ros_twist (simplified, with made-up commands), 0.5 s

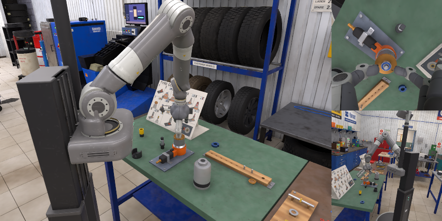R 389 314 127, -2 2 -100, 22 97 1, 33, tips 0 -29 158, 30 124 158, 0 27 160, -30 123 158. Base. Camera 229 -784 752, 8 91 -40, 100 -9 -2

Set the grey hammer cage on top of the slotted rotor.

twist: {linear: {x: 0.000, y: 0.000, z: 0.041}, angular: {x: 0.00, y: 0.00, z: 0.00}}
gripper: {position: 0.033}
thumb: {thumb_x: 0.000, thumb_y: 0.000, thumb_z: 0.000}
index: {index_x: 0.000, index_y: 0.000, index_z: 0.000}
middle: {middle_x: 0.000, middle_y: 0.000, middle_z: 0.000}
ring: {ring_x: 0.000, ring_y: 0.002, ring_z: 0.000}
cmd_vel: {linear: {x: 0.000, y: 0.000}, angular: {z: 0.000}}
